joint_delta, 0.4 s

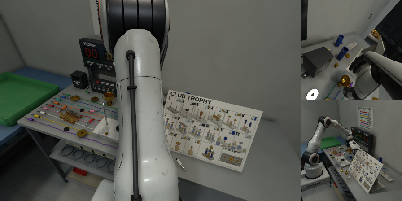R joints -28 32 94 -62 84 102, 615 141 119, 0 0 -100, 18 -98 0, 65, tips 21 23 177, 34 109 178, 9 110 178, -14 57 94, -31 56 85. Torso joints 574. Base. Camera 20 13 634, 77 16 -62, 27 -96 8

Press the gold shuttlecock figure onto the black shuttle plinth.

R501532504504464536501t500500500i500501500m500500500r500500500l500500500 B500500500
